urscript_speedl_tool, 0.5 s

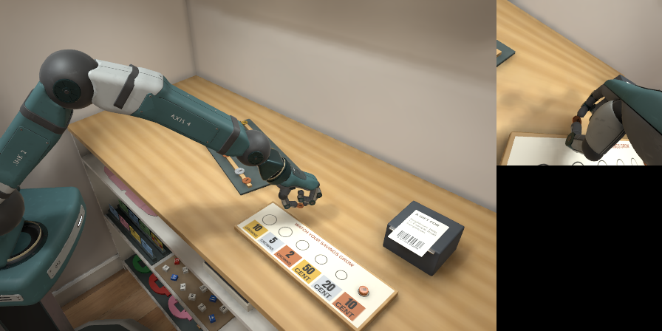R 91 653 691, -1 100 0, 99 1 17, 5, tips 18 32 106, 18 60 108, 7 45 63. Camera 694, -3 60 80, 100 6 0

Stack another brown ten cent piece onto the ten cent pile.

speedl(in_tool([-0.225, 0.060, -0.002, 0.00, 0.00, 0.32]), a=5)
rq_move(255)
set_thumb([0.000, 0.000, 0.000])
set_index([0.000, 0.000, 0.000])
set_middle([0.000, 0.000, 0.000])
